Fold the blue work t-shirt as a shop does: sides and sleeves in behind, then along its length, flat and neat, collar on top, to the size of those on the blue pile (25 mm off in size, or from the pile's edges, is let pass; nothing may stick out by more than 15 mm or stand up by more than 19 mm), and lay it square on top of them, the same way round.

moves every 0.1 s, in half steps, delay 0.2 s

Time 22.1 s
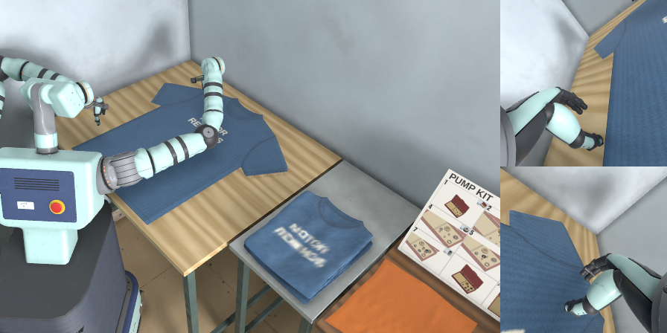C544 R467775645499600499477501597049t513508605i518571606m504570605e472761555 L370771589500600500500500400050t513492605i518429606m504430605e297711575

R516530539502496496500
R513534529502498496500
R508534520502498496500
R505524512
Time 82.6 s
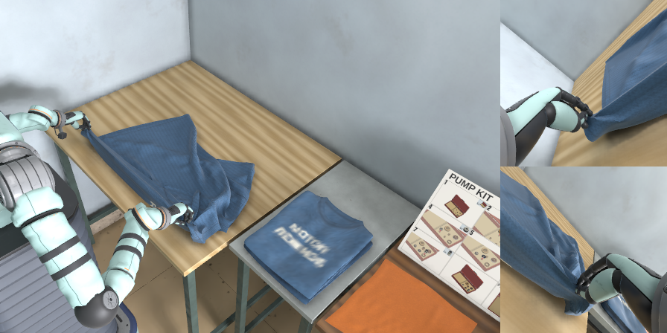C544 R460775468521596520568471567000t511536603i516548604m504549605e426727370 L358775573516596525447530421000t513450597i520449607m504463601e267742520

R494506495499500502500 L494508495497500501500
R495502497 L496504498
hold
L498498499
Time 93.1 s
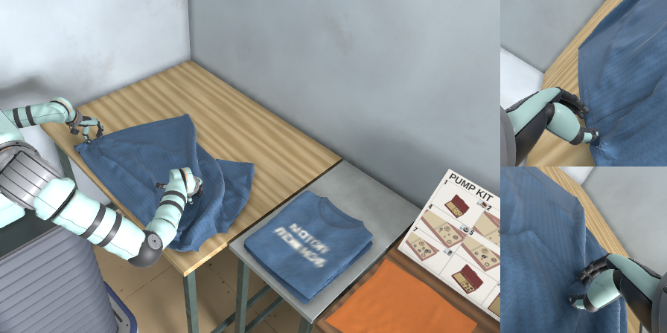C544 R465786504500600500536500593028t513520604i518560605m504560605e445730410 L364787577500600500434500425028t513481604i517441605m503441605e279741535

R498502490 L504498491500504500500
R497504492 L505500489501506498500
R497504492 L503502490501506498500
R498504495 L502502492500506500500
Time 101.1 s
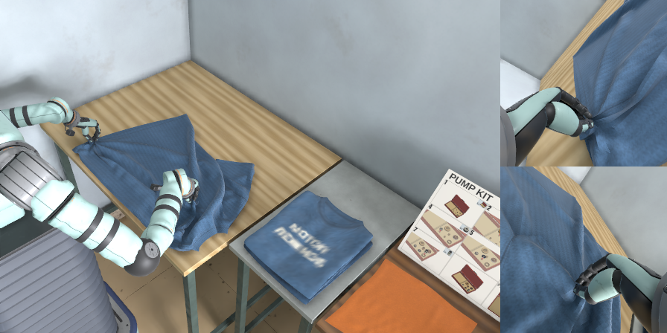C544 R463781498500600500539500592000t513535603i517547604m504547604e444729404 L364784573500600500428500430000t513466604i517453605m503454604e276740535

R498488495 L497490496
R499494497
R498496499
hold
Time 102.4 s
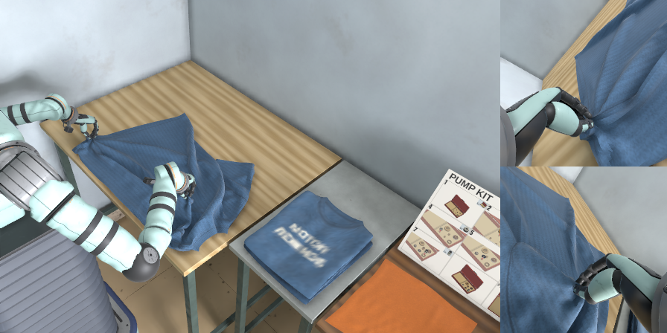C544 R460771493500600500545500589000t513535603i517547604m504547604e445726398 L363781573500600500429500430000t513466604i517453605m503454604e276740535

R473468460499514502500 L496492500
R470476456499514502500 L496492500500498500500
R466482456500512500500 L496492500500496500500
R466486456500510500500 L496492498
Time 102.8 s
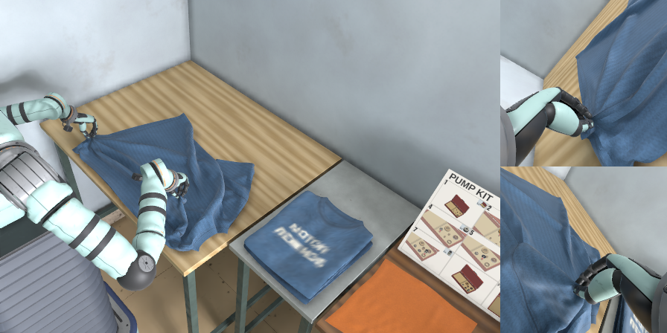C544 R455763485500600500554500584000t513535603i517547604m504547604e444724391 L363779573500600500430500429000t513466604i517453605m503454604e275740535

R468488457500510500500 L496492498
R468492462500510500500 L496494500500498500500
R470494465498508499500 L497494501
R476496472497506501500 L498494499
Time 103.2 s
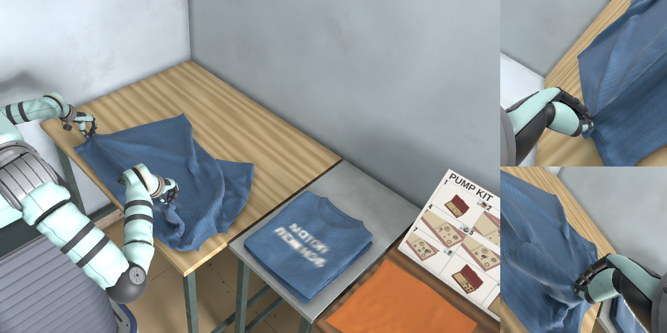C544 R447760474500600501562500578000t513535603i517547604m504547604e439724381 L362778573500600500431500427000t513466604i517454605m503454604e275740535

R483496480499504502500
R490496488 L498496499
R495498493
R497498496
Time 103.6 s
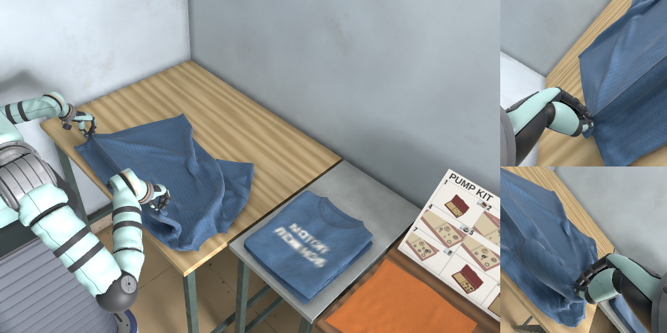C544 R442759469500600500565500576000t513535603i517547604m504547604e437724378 L362778573500600500432500427000t513466604i517454605m503454604e275740535

hold
hold
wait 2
R500498500
hold
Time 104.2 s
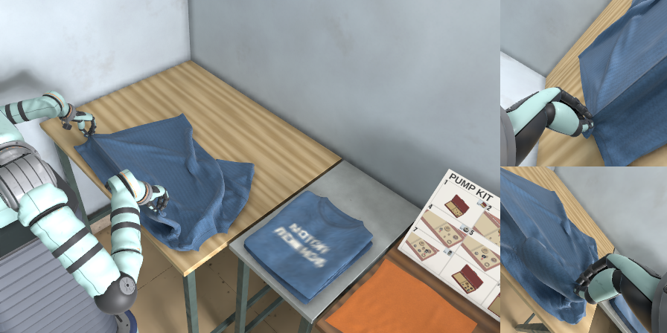C544 R442759469499600500565500576000t513535603i517547604m504547604e436724377 L362778573500600500432500427000t513466604i517454605m503454604e275740535

hold
R498496499
hold
B493500500
B480500500
R494494495 B466500500
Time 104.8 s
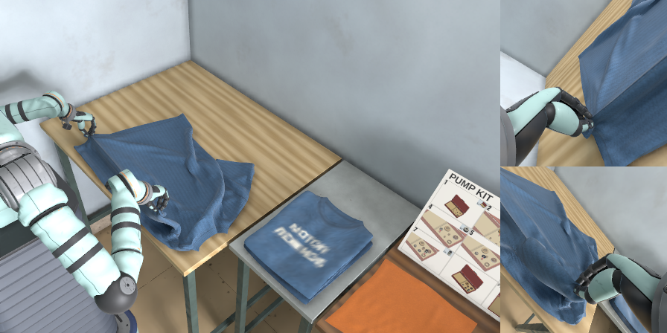C544 R442760469499600500565501576000t513535603i517547604m504547604e435724377 L362778572499600499432499427000t513466604i517454605m503454604e274740534

B454500500
B447500499
B445500499
B447500500
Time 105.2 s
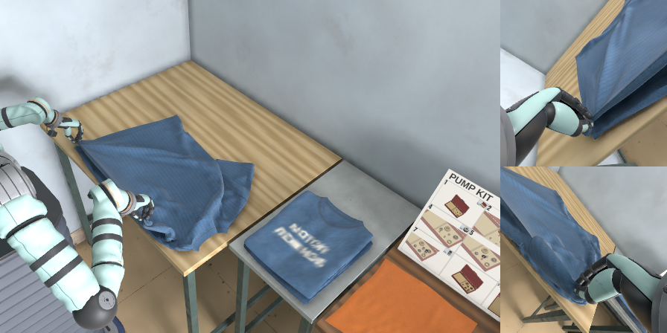C544 R427759454500600500565500576000t513535603i517547604m504547604e421724363 L347777558500600500432500427000t513466604i517453605m503454604e260739520

B454500500
B466500500
B480500500
hold
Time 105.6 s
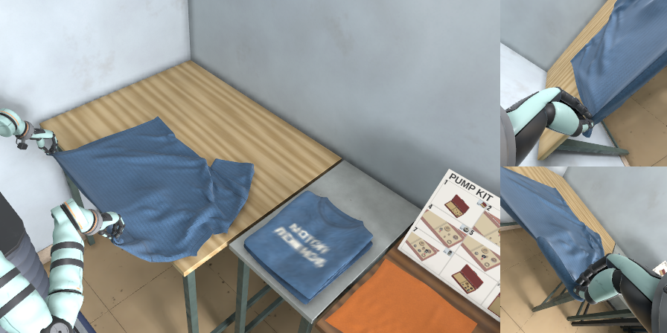C544 R413759441500600500565500576000t513535603i517547604m504547604e410724352 L333777545500600500432500427000t513466604i517454605m503454604e249740509

hold
hold
hold
hold
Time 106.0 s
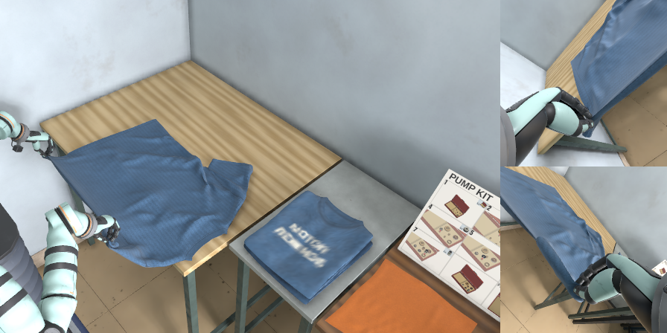C544 R412759440499600500565501576000t513535603i517547604m504547604e406724348 L332778544500600500432499427000t513466604i517454605m503454604e245740506

hold
hold
hold
hold
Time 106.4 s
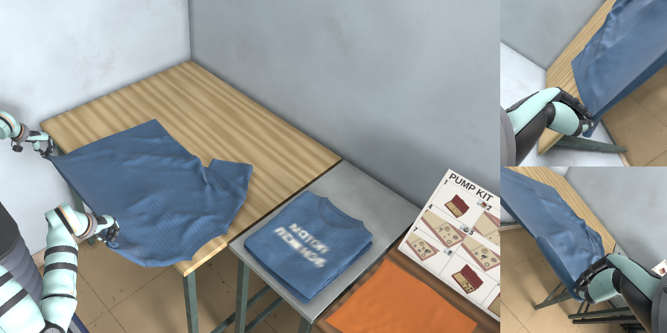C544 R412759439500600500565500576000t513535603i517547604m504547604e406724348 L332777543500600500432500427000t513466604i517454605m503454604e245740505

hold
hold
hold
hold
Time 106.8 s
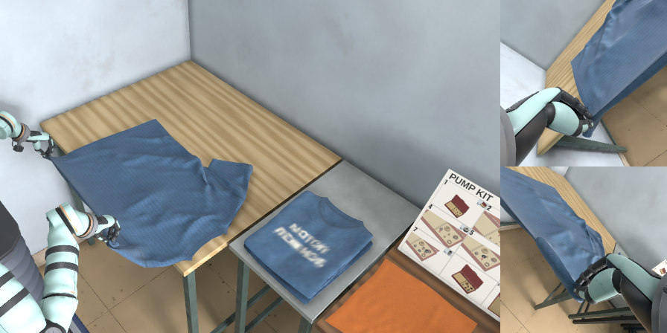C544 R412759440499600500565501576000t513535603i517547604m504547604e406724348 L332778544500600500432500427000t513466604i517454605m503454604e245740506

hold
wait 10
R500498500 L500498500
R503498504 L502498501
R507500508 L503496504
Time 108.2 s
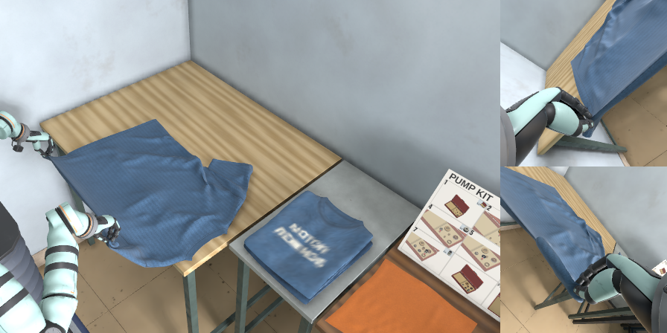C544 R412759440500600500565500576000t513535603i517547604m504547604e406724348 L332778543500600500432500427000t513466604i517454605m503454604e245740506

R513502511 L505496507
R517502515500498500500 L509496509
R522504520 L511496510
R524504523500498500500 L514498513
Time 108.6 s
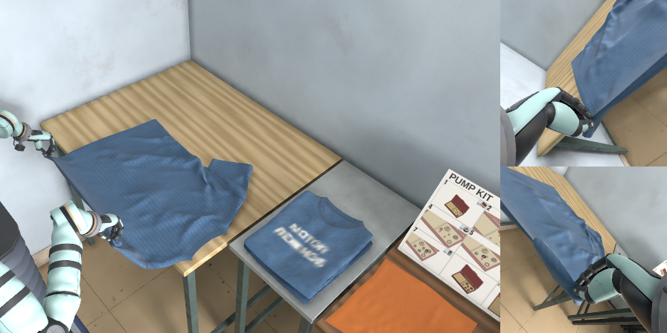C544 R414760442499600500565501576000t513535603i517547604m504547604e407724350 L333778545500600500432500427000t513466604i517454605m503454604e246740506

R527506527501498498500 L515498514
R532508531501498498500 L516496517
R533510532500496500500 L518496518
R537510534 L518498518
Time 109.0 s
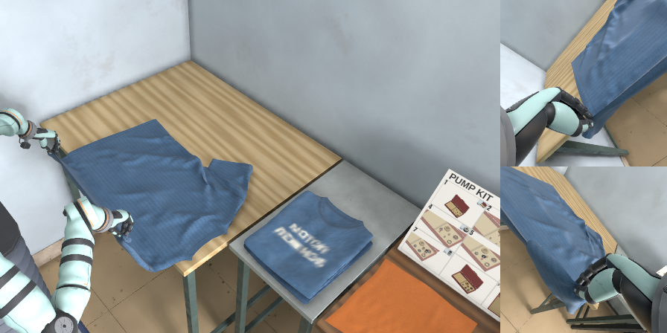C544 R422763449500600499564501577000t513535603i517547604m504547604e410725357 L337778548500600500432500427000t513466604i517454605m503454604e251740509

R538512536503498499500 L521496521
R541514540503496499500 L521496521
R542514541501496498500 L521496521
R542516541501496498500 L523500522
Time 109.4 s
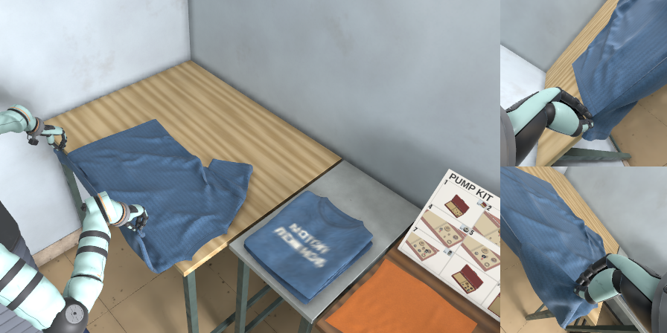C544 R429766456499600500562501578000t513535603i517547604m504547604e413726362 L342778553500600499432499427000t513466604i517454605m503454604e255740512

R543518544501496498500 L523504520501498498500
R543518544501496498500 L523506520
R541520543503494499500m500495498 L523508522
R542520541502494501500 L523510520
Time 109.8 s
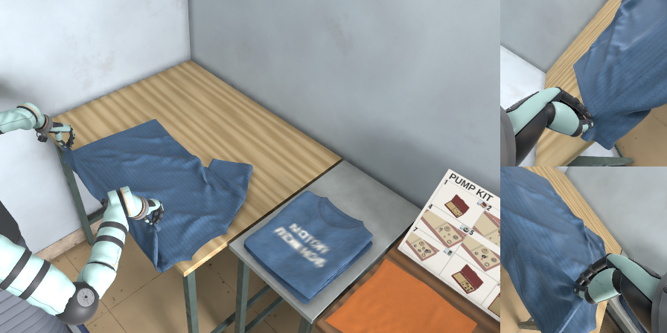C544 R441771467500600499559501581000t513535603i517547604m504547604e416727375 L348779558500600500432500427000t513466604i517454605m503454604e262739515

R541518540500496500500 L522510520
R539518539501496498500 L522510520
R537518538501496498500 L520510519
R536516536501496498500 L518508518
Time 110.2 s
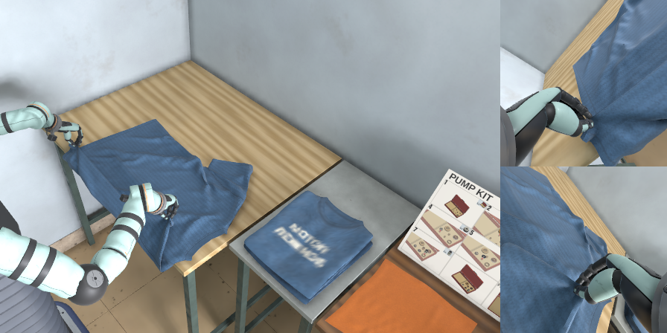C544 R449776475499600499556501583000t513535603i517547604m504547604e418726383 L352782563500600500432500427000t513466604i517454605m503454604e267739517

R532514534501496498500 L517506515
R530512530501496498500 L514506513
R527512527 L514506513
R522510524501498498500 L513506511
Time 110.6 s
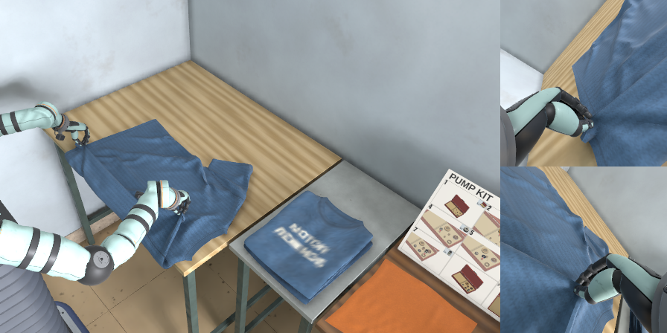C544 R458780485499600499553501585000t513535603i517547604m504547604e419724397 L357785567500600500432500427000t513466604i517454605m503454604e274738519

R521506521501498498500 L510504507
R517504515 L508502506
R511504510 L505502504
R508502506500498500500 L503500504
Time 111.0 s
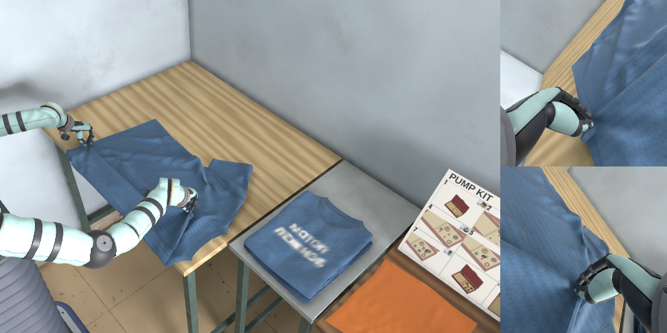C544 R463783490500600500552500586000t513535603i517547604m504547604e418722406 L360787570500600500432500427000t513466604i517454605m503454604e277737520

R503500504 L502498501
R501496503501500498500
R500496500
hold
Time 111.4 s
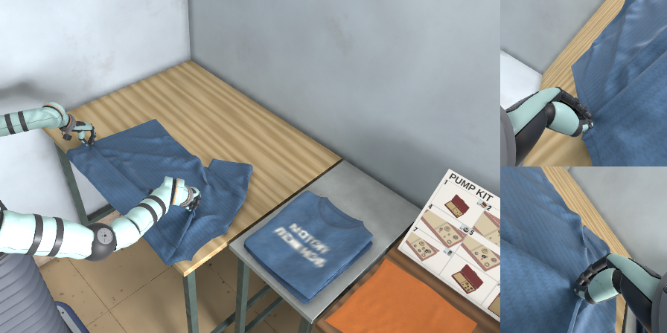C544 R464784491500600500551500586000t513535603i517547604m504547604e418721409 L360787570500600500432500427000t513466604i517454605m503454604e278737520

hold
hold
hold
R497496496
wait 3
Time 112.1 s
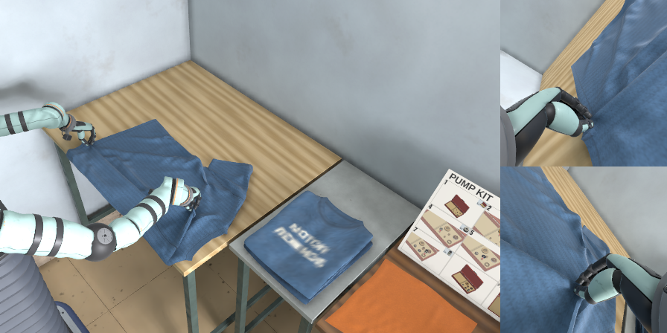C544 R464784491500600500551500586000t513535603i517547604m504547604e418721408 L360787570500600500432500427000t513466604i517454605m503454604e278737520

hold
L498498499
R498498499
R498500499 L498500499
R499504497 L500502500
R501506498 L501502498
R500508500 L499502497
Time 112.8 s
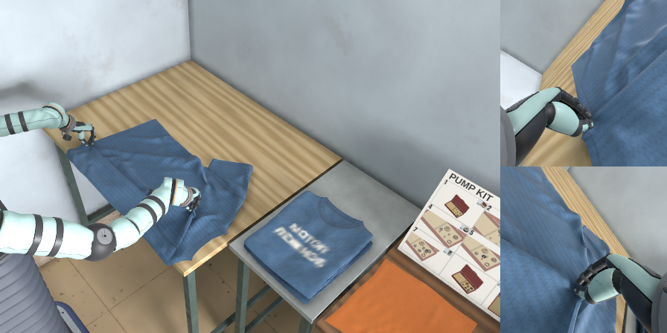C544 R464784491500600500551500586000t513535603i517547604m504547604e418721409 L360788570500600500432500427000t513466604i517454605m503454604e278737520

R498506499 L498502499
R498506499 L500502500
R500508500 L500502500501502503500
R501508498 L498504499t502482492
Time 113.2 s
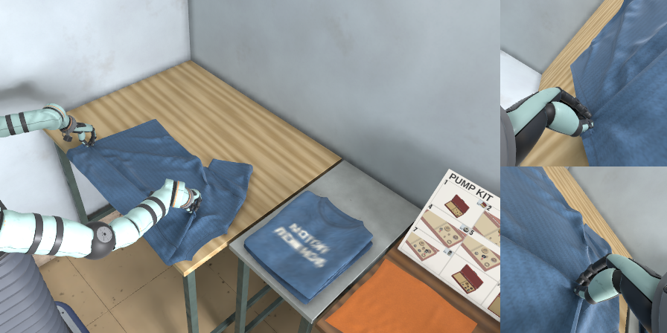C544 R464787491500600500551500586000t513535603i517547604m504547604e417722411 L361789571500600500432500427000t513465604i517454605m503455604e279737520

R499506497 L499504497500500500500
R498504499
R498502499 L498500499
R498500499
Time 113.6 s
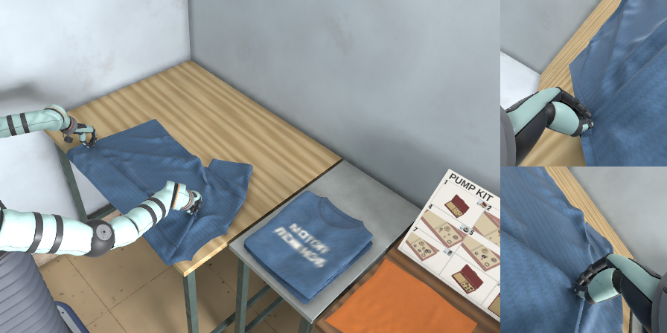C544 R465789491500600500551500586000t513535603i517547604m504547604e416722412 L361790570500600500432500427000t513465604i517454605m503455604e279737520

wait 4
Rt501512495i500492497m500496498 Lt502483493
Rt501509497i500494498m500497499 L498498499t501490496i500507498m501501500
Rt501508497i500495498 Lt500501500i500499500m501496501
Rt500503499i500498500m500499500 Lt500507501i500496501m500494502
Rt500496500i500502500m500502500 Lt500507501i500495501m500494501
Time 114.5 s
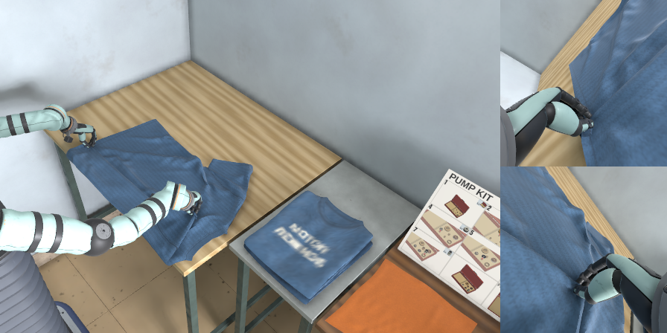C544 R465789491500600500551500586000t513535603i517547604m504547605e416722413 L361790571500600500432500427000t513466604i517454605m504454604e279737520

Rt499493501i500503501m500503500 Lt500508501
Rt499493502i500504501m500504501 L499498497t499507501m500499500
Rt499493502 Lt499507501i501500500
Rt500492501i500503500m500503500 Lt499509501i500498500m500498500
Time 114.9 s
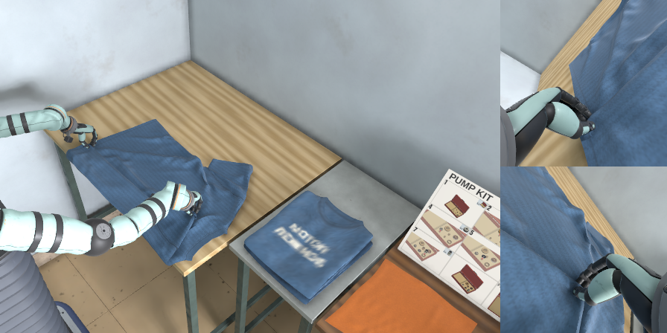C544 R465789492500600500551500586006t513531604i517550605m504550605e416722413 L361790571500600500432500427009t513471604i517449606m504449605e279737520

Rt500492501
Rt500492501 Lt500507501
hold
Rt500492500i500503500m500503500 Lt500507500i500497500m500497500
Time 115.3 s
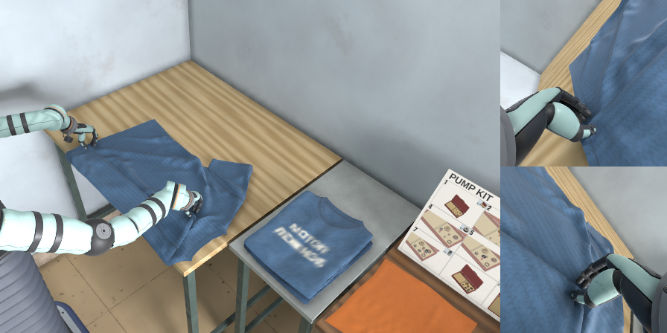C544 R465789492500600500551500586014t513526604i517552605m504552605e416722413 L361790571500600500432500427015t512475604i518448606m504447605e279737520

Lt500507500
L498498499
hold
R497496496t500495500i500503500m500503500 Lt500505500i500497500m500497500
